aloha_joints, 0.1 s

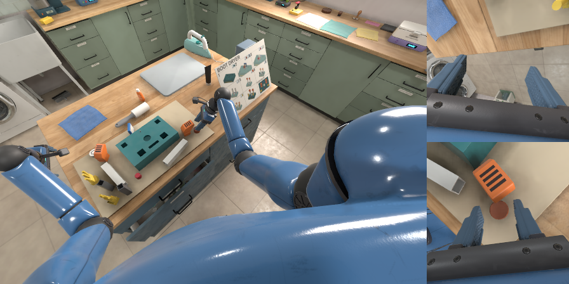R joints 5 28 78 34 -97 107, 628 -142 954, 15 54 -83, 96 -27 0, 49. L joints 28 24 101 0 -95 56, 587 489 1035, 44 23 -87, -90 15 -41, 94. Torso joints 728. Base. Camera 94 -25 1640, 49 -19 -85, -36 -93 0
[0.495, 0.427, 1.755, 0.003, -1.661, 0.978, 1.00, 0.090, 0.483, 1.363, 0.590, -1.701, 1.873, 0.52, 0.728, 0.000, 0.000, 0.000]

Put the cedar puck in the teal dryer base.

[0.495, 0.427, 1.754, 0.003, -1.661, 0.978, 1.00, 0.084, 0.479, 1.342, 0.587, -1.678, 1.863, 0.52, 0.728, 0.000, 0.000, 0.000]
